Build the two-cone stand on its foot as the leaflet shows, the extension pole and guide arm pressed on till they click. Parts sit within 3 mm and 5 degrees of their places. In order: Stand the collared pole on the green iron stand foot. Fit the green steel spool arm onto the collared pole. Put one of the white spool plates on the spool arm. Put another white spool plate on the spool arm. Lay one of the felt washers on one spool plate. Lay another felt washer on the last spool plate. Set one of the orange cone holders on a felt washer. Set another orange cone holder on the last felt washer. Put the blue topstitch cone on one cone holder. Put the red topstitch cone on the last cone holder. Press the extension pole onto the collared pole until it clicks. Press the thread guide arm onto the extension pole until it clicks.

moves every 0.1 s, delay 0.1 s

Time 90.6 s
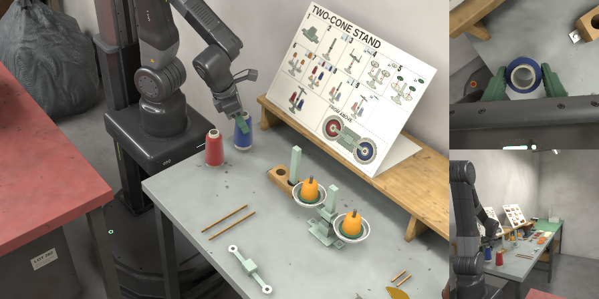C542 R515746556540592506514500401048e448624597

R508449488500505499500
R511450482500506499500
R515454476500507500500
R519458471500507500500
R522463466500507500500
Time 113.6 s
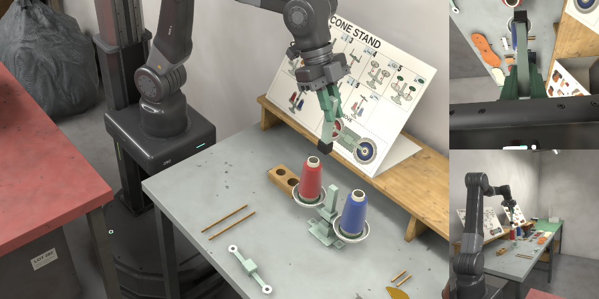C542 R561686483530587461579500561013e481630573

R509529480
R503523491
R500515498
R499507501
R499502501
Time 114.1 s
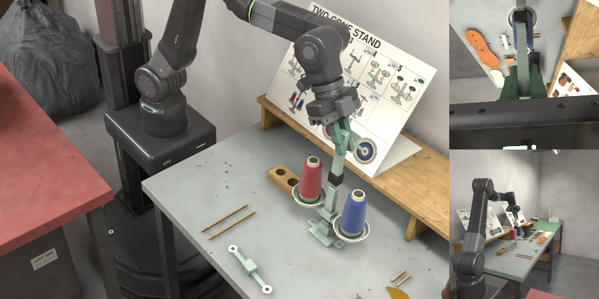C542 R566698472531586460579500561013e488634565

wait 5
R499498501
hold
hold
hold
R498504501
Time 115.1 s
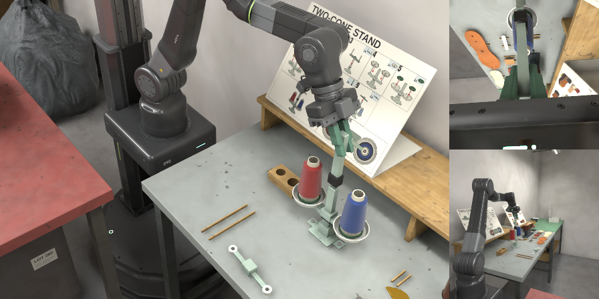C542 R566699472531586460579500561013e488634565

R498508501
R499509501
R499508501
R499510501
R498512500
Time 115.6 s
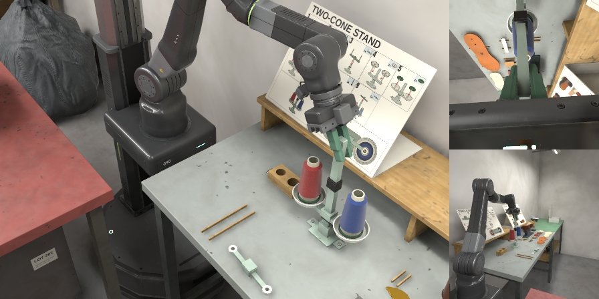C542 R566703472531586460579500561013e489634565

R499512499
R499512499
R500511499
R501513499
R501514499
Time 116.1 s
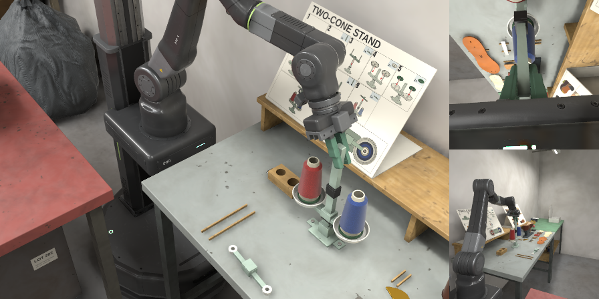C542 R566708472531586460579500561013e490635564

R500512499
R499507500
R499502501
R499498501
R499496501
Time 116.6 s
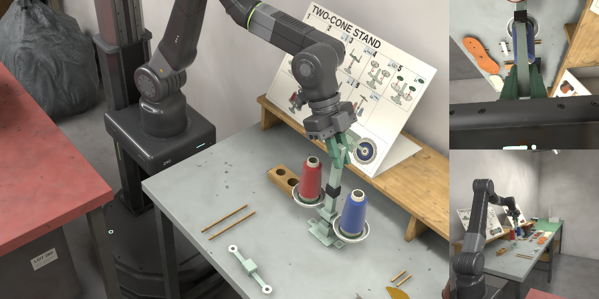C542 R566708472531586460579500561013e489635564

R499495501
hold
hold
hold
hold
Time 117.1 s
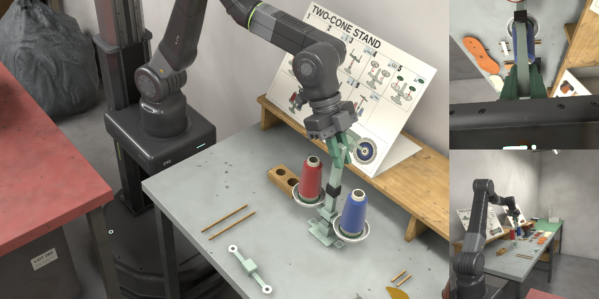C542 R566707472531586460579500561013e489635564

hold
R498499501500500500533
R498501501
hold
hold
hold
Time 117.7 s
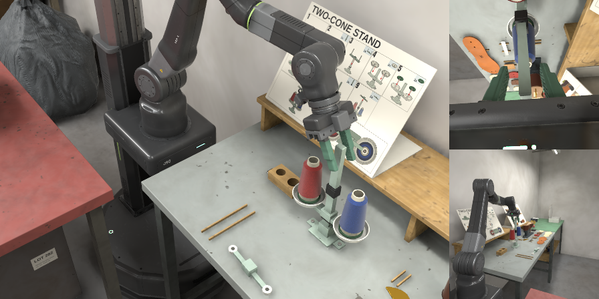C542 R565707472531586460579500561046e489635564

hold
hold
R499498501
R499487501
R499473500
R494461499
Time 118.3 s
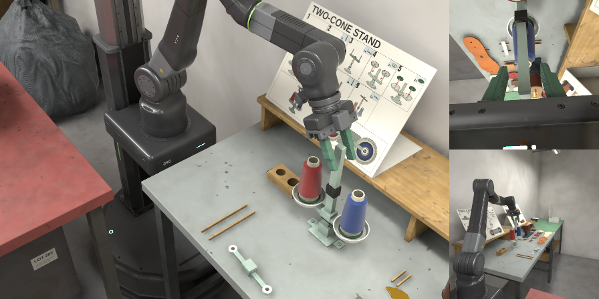C542 R565706472531586460579500561046e489635565

R486457497
R470468492
R455486486
R448501483500501500500
R449511484500502500500
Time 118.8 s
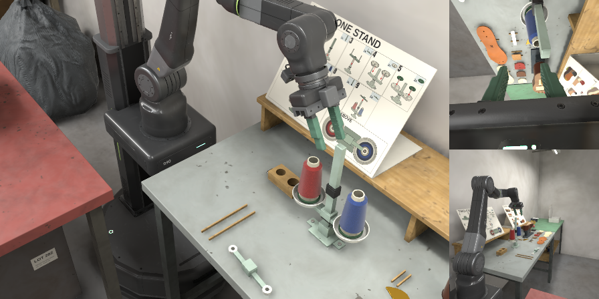C542 R554689469531586460579500561046e481631567

R452520485
R455526485500501500500
R459533486500502500500
R464538487500502501500
R469542488500502501500
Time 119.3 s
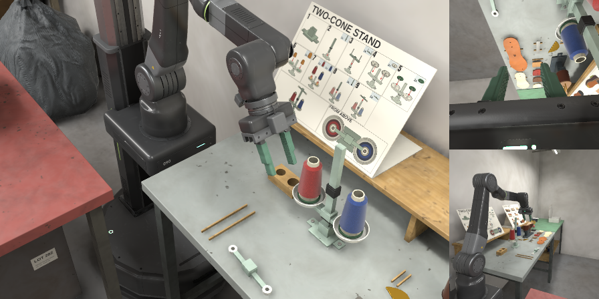C542 R529701460530586459581499559046e473630566

R473545490
R477548491500502500500
R482550492
R487552493500502500500
R490552495
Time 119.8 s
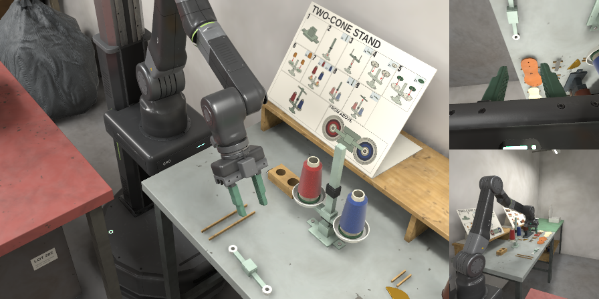C542 R516724454529586459582500557046e473633557

R493552496
R495550497500501500500
R498541498
R500529499
R500514500
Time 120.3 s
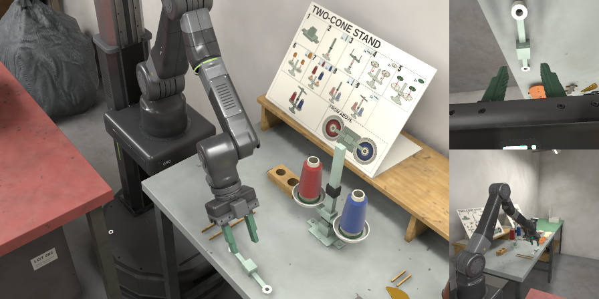C542 R512754451528587459583499555046e479641543

hold
hold
hold
hold
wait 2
R501499501
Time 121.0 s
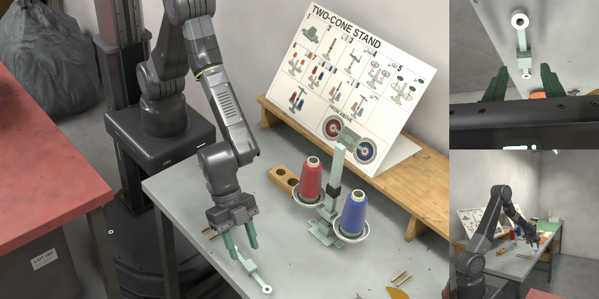C542 R512758451528587459583499555046e480642541

hold
hold
hold
R502506498
R504514494499501501500
R506518492
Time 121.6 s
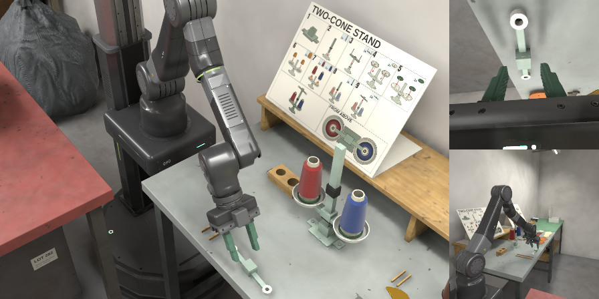C542 R513760450528587458584500555046e481643540

R506518492
R504514494
R503509496
R501504499
R500501500
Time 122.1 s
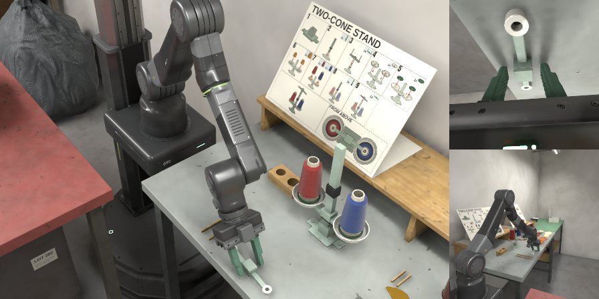C542 R515768446527587458584501554046e485649534

hold
hold
R500499501500500500460
R500499501500500500460
R500499501500500500460
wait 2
R499499501500500500474
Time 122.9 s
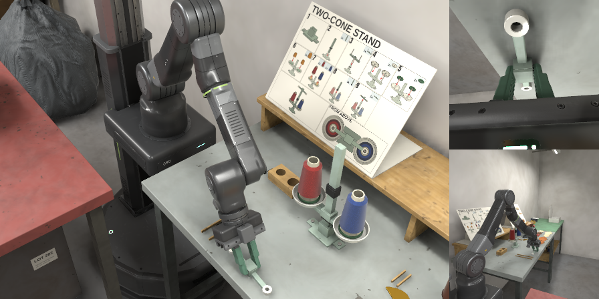C542 R515768446527587458584501554024e485649533

hold
hold
R500494501
R500484501
R501471501
R501459502500499500500
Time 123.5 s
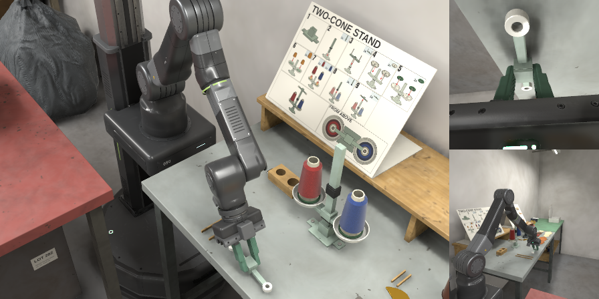C542 R515763446527587458584501554024e484648535

R503451503
R505448504500499500500
R508447505
R510447506500499500500
R513448508
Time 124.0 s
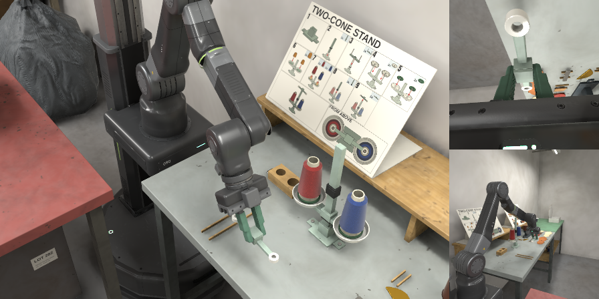C542 R518737448527587458583501556024e479639547

R515449509500498500500
R518451511
R521453513
R525455516500499499500
R528458518500498499500
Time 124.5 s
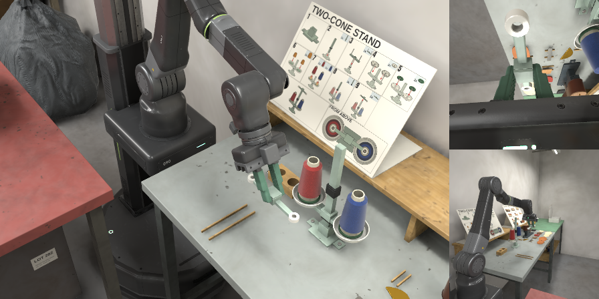C542 R528711454528587459582501557024e476633558

R532462520500498500500
R535466521
R538470523500499500500
R540475524
R541483525500499499500
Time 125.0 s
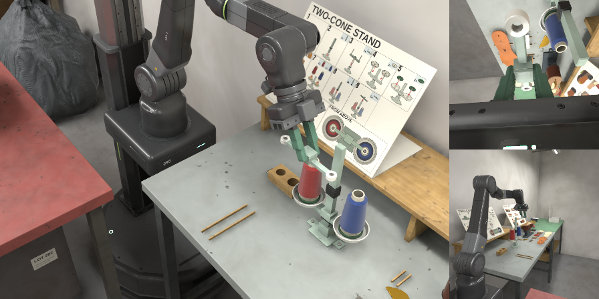C542 R547692465529587460580501559024e479631565

R540490524
R532497520500499500500
R521504513
R510505507
hold
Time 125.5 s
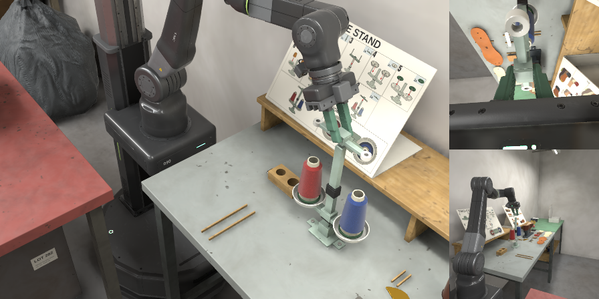C542 R564690474529587460580501560024e486633567

R499499501
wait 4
R498499500
hold
hold
hold
R498504501499499500500
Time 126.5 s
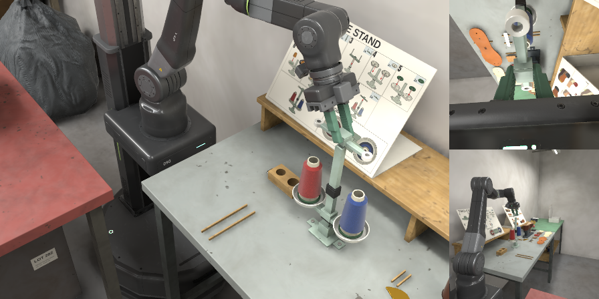C542 R564690474529587460580501560024e486633567

R498508500
R499509500
R499508500
R499509501
R499510501
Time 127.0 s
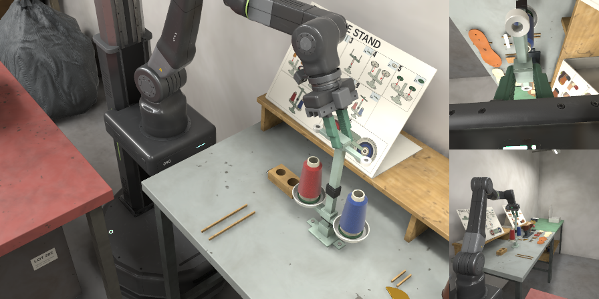C542 R564694474530587460579501561024e486633567

R499511500
R499511499
R500511499
R500514498
R501515498
